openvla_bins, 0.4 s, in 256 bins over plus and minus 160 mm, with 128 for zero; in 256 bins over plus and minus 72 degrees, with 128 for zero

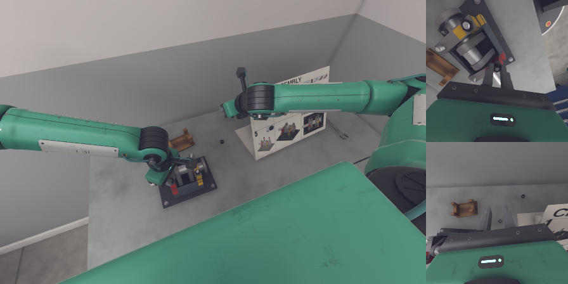R 52 -130 663, -36 -7 93, 86 -42 30, 25. L -145 128 593, 0 58 81, -36 76 -54, 16. Base. Head -22 54. Camera 682, 0 -58 -81

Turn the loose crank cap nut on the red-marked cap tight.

128 128 128 128 128 128 58 128 128 128 128 179 200 0 128 128 128 128 128
